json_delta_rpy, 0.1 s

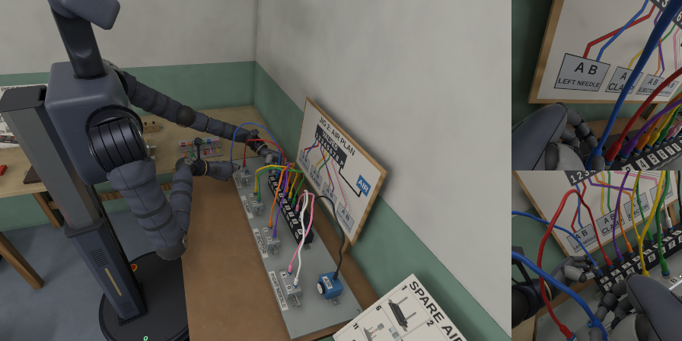R 453 28 130, 68 56 -47, 64 -77 0, 1, tips 17 35 107, 19 56 108, 6 45 62, -10 43 55, -22 42 51. L 627 -71 91, -30 -83 -47, -92 38 -8, 0, tips 18 -36 105, 19 -56 108, 7 -45 62, -10 -43 56, -22 -42 51. Base. Camera 97 -815 843, 38 68 -63, 89 -46 4

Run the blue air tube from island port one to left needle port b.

{"right": {"grip": 0.00}, "left": {"position": {"x": -0.2, "y": -0.2, "z": 0.3}}}
